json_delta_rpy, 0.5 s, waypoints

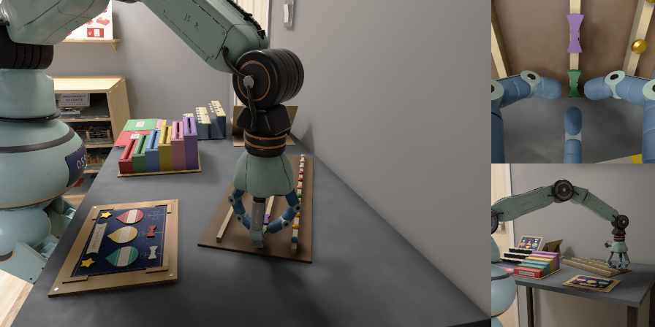R 459 -448 28, 0 0 -100, 61 -79 0, 25, tips 0 -21 133, 18 10 132, -18 10 132. Base. Camera 349 -848 336, 18 90 -40, 98 -19 2

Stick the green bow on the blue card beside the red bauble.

{"arm": {"position": {"x": 0.1, "y": -0.2, "z": -9.1}, "rotation": {"roll": -0.1, "pitch": -0.1, "yaw": 0.0}, "thumb": {"thumb_x": 0.0, "thumb_y": 0.3, "thumb_z": -0.7}, "index": {"index_x": 0.3, "index_y": -0.1, "index_z": 0.0}, "middle": {"middle_x": -0.2, "middle_y": 0.2, "middle_z": -0.1}}, "base": {"forward": -0.2, "left": -0.1, "turn_left": 0.0}}
